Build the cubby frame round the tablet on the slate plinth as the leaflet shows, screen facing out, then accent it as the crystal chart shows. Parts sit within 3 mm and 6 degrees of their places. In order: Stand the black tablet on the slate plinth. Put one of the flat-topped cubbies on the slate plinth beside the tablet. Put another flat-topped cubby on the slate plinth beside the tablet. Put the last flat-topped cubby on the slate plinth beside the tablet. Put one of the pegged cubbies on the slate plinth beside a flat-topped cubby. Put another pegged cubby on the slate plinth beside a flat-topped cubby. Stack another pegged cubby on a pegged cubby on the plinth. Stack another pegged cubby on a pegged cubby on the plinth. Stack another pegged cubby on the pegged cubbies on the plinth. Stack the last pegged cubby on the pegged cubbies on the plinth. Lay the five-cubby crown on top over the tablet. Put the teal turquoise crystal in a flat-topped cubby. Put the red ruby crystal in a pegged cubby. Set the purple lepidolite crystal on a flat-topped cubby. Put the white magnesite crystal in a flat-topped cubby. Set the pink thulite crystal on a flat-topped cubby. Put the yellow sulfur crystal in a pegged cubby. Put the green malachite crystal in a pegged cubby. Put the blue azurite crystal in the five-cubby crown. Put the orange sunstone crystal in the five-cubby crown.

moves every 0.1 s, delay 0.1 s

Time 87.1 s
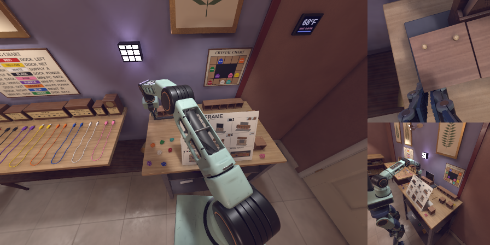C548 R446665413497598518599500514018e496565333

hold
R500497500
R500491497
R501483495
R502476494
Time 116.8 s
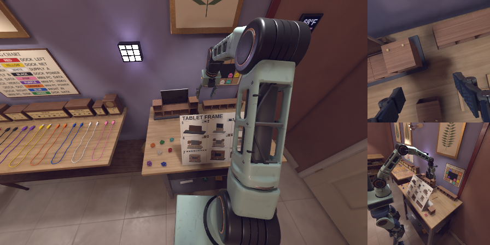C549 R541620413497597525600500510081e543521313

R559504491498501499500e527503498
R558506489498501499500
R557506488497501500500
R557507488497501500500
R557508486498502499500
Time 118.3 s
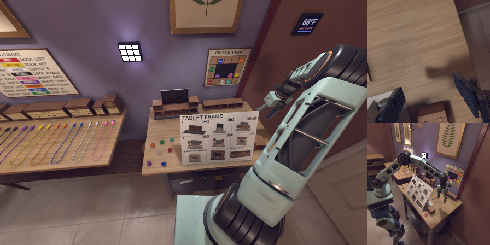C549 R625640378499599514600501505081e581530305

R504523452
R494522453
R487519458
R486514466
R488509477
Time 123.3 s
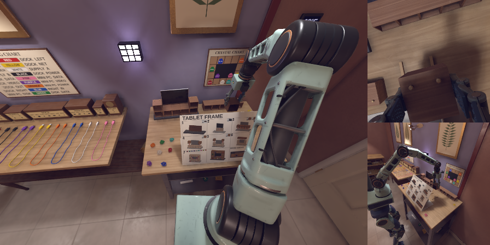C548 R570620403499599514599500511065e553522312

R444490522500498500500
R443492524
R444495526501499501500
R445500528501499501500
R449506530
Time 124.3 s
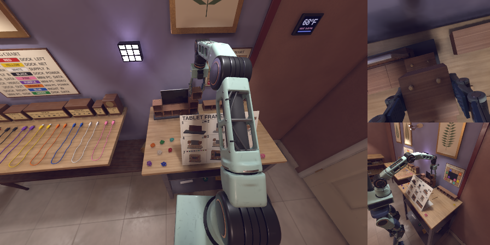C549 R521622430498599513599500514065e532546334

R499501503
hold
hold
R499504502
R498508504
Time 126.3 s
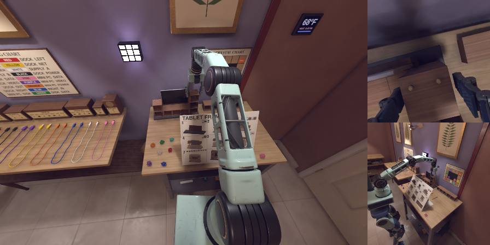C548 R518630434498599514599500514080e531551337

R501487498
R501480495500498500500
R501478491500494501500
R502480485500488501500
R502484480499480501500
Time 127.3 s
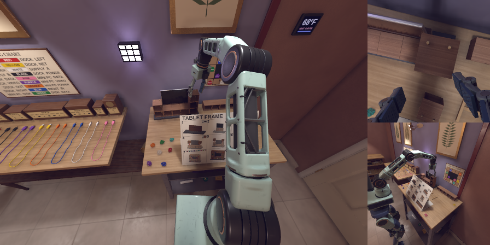C548 R521618418487599508573504568080e542534326

R503501478497466501500
R503503478497467501500
R503504479497467501500
R503507480497466501500e510505503
R503509481497466500500e508506504
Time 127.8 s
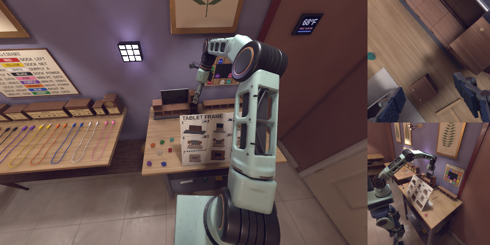C548 R522619406484599493518509598080e548534326

R503512483497466499500
R503515485497466499500
R502517488497466499500
R502518491497467499500
R501520493497467498500
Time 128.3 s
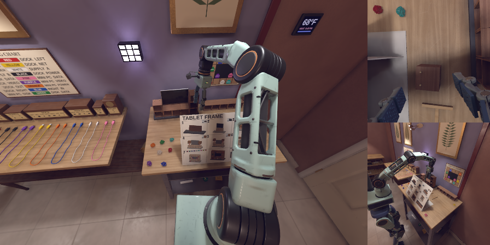C549 R524626398494598481456515588080e548539329

R501521495498467498500
R501521496498466498500
R501521496498466498500
R501522496499467497500
R502522497500467497500
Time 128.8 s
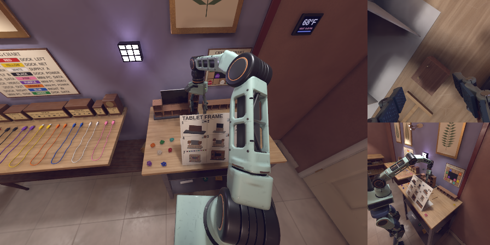C549 R524638395512597478413520544080e545543332

R501521497500470498500
R501523496499474498500
R501522496500482498500
R501517496500489499500
R501510497500495500500
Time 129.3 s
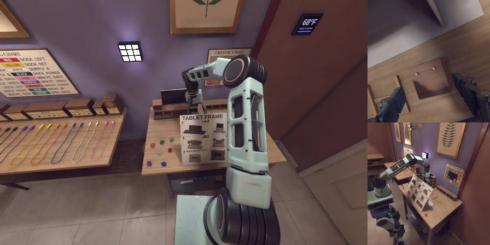C549 R525650393524596486403525500080e544544333

R500505499
hold
hold
hold
R502506500
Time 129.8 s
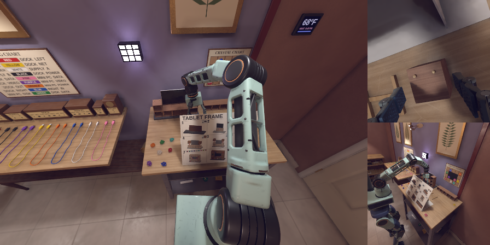C548 R525652393525596486403524497080e544544333

R503513500
R504518500
R504518500
R504516499
R503513499
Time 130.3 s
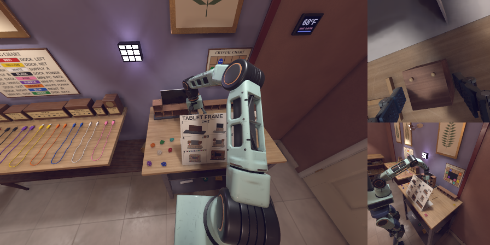C549 R527660393524596486403524497080e545548335

R502508499
R501504499
hold
R500500500
R500500500500500500477
hold
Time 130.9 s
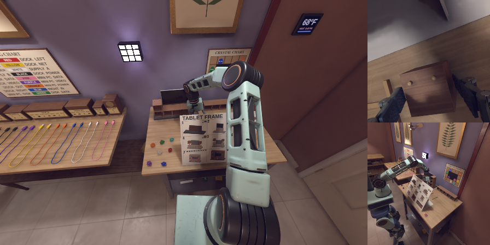C548 R527663393524596486403524497080e545549336

R500501500
hold
hold
hold
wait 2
R498491501500501500500
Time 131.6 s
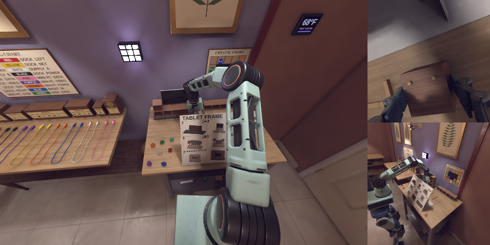C548 R527663393524596486403524497070e545549336

R495481502500504500500
R490472503500510500500
R487469503500516500500
R483470504500523500500
R480473504500528500500
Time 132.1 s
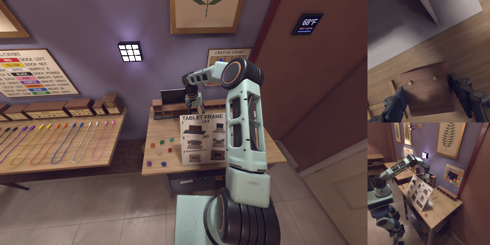C548 R523650394521596483404524516069e542546334

R478476505500531500500
R478478505500532500500
R478480505499532500500
R476481505500532500500
R475483506500532500500
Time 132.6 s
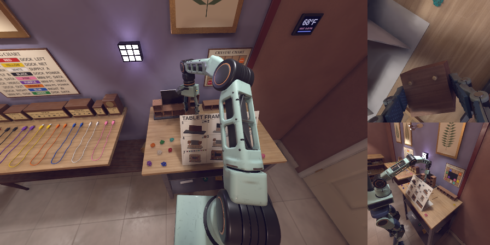C549 R511638397508596473430524567069e536548336

R475483506500532500500
R474484506500533500500
R473485506500533501500
R473486507500532501500
R474487508500532500500
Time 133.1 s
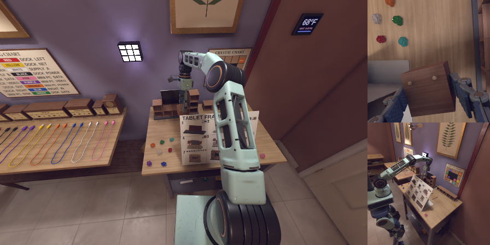C548 R497629400491596474481524595069e532549336

R472488508500533500500
R472489508500533500500
R473490509500533500500
R472490510500532501500e495492495
R472491511500533500500e494492494
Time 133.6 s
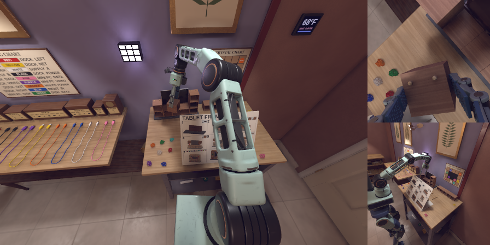C549 R481623404478596484540524588069e527545334

R472493512500533500500
R472495513501533500500
R472495514501533500500
R473496516500532500500
R472499518500530501500
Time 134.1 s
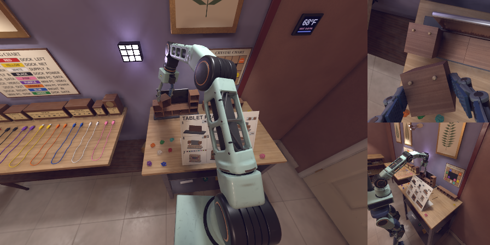C548 R466619411473596500584524548069e519543332

R472502521501525501500
R475502521501520500500
R481502517500512500500
R487502512500506500500
R494501507
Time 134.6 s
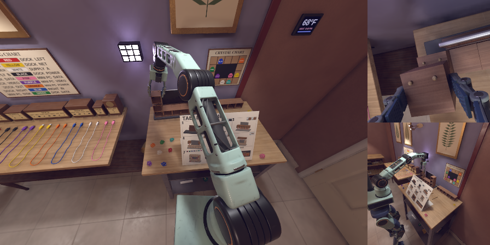C549 R454620421475596510596524515069e507557335

hold
hold
hold
R501504501501500500500
R501508502501500499500
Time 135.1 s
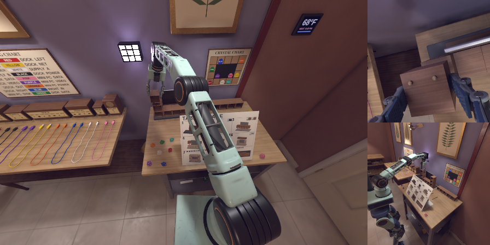C549 R452621422475596510596524514069e507557335

R502509503501500498500
R501509503
R501507502
R501505501
R500505500
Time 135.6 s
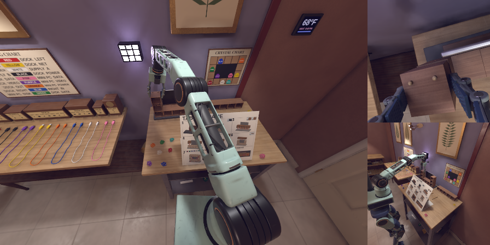C549 R453625424476596512597522514069e506559336

R500505500
R500505500
R500504500
hold
hold
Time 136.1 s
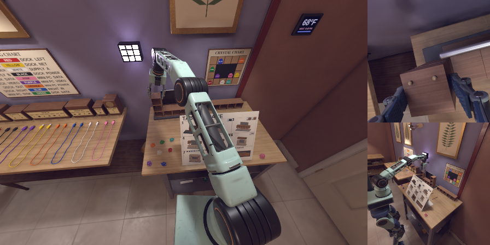C548 R453627424476596512597522514069e507559336

hold
R500502500500499500510
R500502500500499500505
R500502500500500500500
hold
R501494500
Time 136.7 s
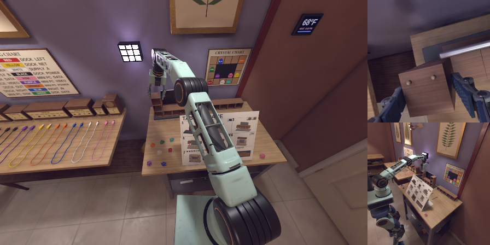C549 R453628423477597511597522514074e507559336

R503487499
R508479498
R516474497
R527474498501500500500
R540478499502501499500
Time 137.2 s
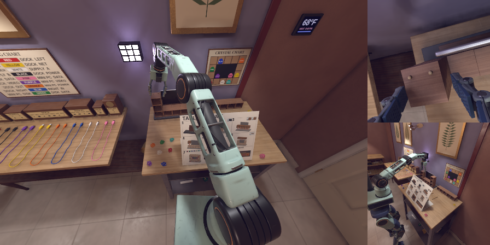C549 R458618423477596512597522514074e512550333

R551483499503501499495
R558489500505501498500
R561495500506501498492
R562499499506501498500
R562503499506501498494
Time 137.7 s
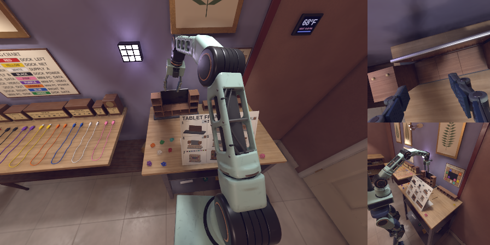C548 R485612423479596520597519514064e526534326

R563506500506501497500
R561508500505502497494
R561510500506502497500
R561512500506501497495
R561514501506501498500
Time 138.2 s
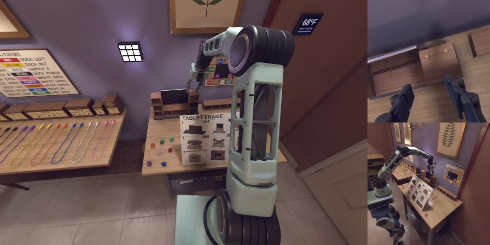C549 R522616422484593533598512514051e543523316

R560517502506501498494
R560519503506502497500
R558522503506502497494
R556524504506501497500
R557527506506501497495
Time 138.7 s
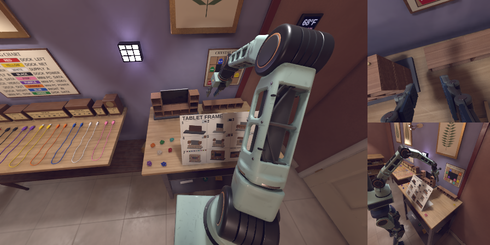C548 R554626424488589543599507513037e558526315

R554529507506501498500
R552532509506502498493
R550535511506502498500
R544537513505501498500
R537536513504500498500
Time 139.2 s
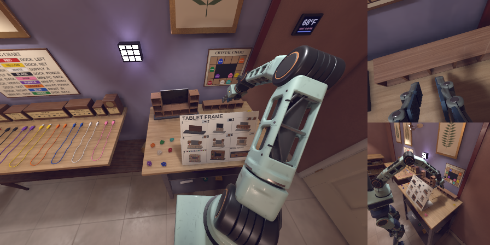C548 R580642428492585552599502511026e572536318

R528530511
R519521509502501499500
R509512505
R503505502
hold
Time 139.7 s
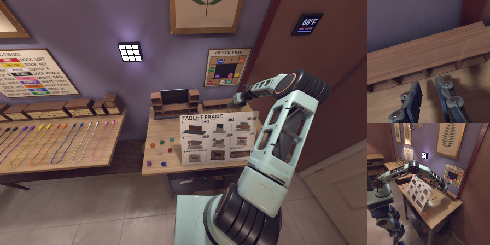C549 R594656433494583556599500511026e581550322

hold
hold
R499505504
R498511509
R496517512
R495519514
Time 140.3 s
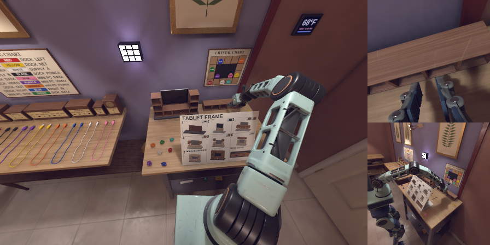C549 R593659436494583556599500511026e581555326

R496519515
R497517514
R498514511
R499511507
R499507504500499500500
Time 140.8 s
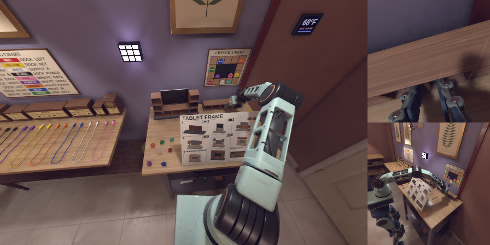C549 R592668443494583556599500511026e579565331

R500503503
hold
hold
R500500500500501500474
hold
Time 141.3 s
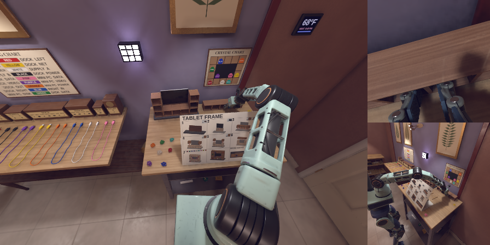C548 R591670444494583555599500511025e578567332

hold
hold
hold
hold
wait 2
R501490500
